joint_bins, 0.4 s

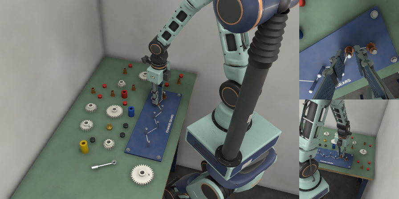R joints -3 18 15 133 -10 30 4, 356 98 50, 0 0 -100, 38 -92 0, 25. Torso joints 363. Camera -399 715 992, 57 -43 -70, -59 -81 2

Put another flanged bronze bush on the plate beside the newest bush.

157 94 128 129 149 159 90 59 128
